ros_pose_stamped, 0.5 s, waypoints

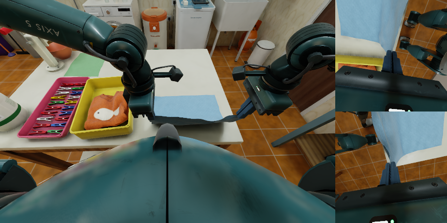R 319 -232 1035, 0 9 -100, 100 1 0, 2. L 314 50 1034, -1 -9 -100, -100 -2 1, 2. Base. Head 0 55. Camera 102 0 1357, 57 0 -82, 0 -100 0
right_pose: {position: {x: 0.3193, y: -0.2318, z: 1.0348}, orientation: {x: -0.701, y: -0.712, z: -0.035, w: 0.032}}
right_gripper: {position: 0.0016}
left_pose: {position: {x: 0.3140, y: 0.0503, z: 1.0335}, orientation: {x: 0.712, y: -0.700, z: 0.028, w: 0.033}}
left_gripper: {position: 0.0017}
base: {forward: 0.0000, left: 0.0000, turn_left: 0.000}
head: {pan: -0.002, tilt: 0.960}

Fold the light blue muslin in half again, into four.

right_pose: {position: {x: 0.3265, y: -0.2320, z: 1.0350}, orientation: {x: -0.701, y: -0.711, z: -0.029, w: 0.037}}
right_gripper: {position: 0.0000}
left_pose: {position: {x: 0.3216, y: 0.0508, z: 1.0335}, orientation: {x: 0.713, y: -0.700, z: 0.022, w: 0.039}}
left_gripper: {position: 0.0003}
base: {forward: 0.0000, left: -0.0006, turn_left: 0.000}
head: {pan: -0.003, tilt: 0.959}
